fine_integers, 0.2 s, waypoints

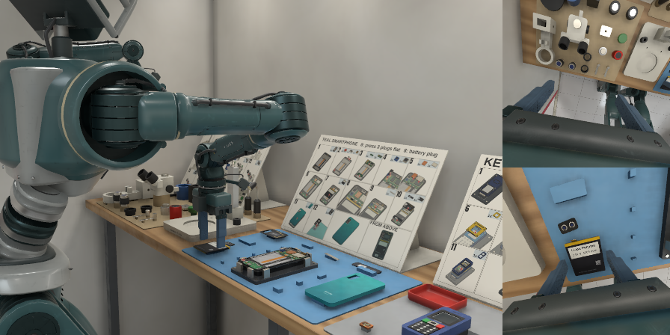R 365 -8 32, 0 -1 -100, -1 -100 1, 70. L 365 430 296, 0 0 -100, 0 -100 0, 110. Base. Camera -278 -1026 415, 59 79 -17, 80 -60 1
36503,-819,3153,31351,-226,0,7022,36537,42995,29557,-31410,-17,-1,11000,0,0,0

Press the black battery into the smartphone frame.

36573,-898,3129,31379,-213,29,7022,36541,42993,29539,-31418,-18,0,11000,2,11,3
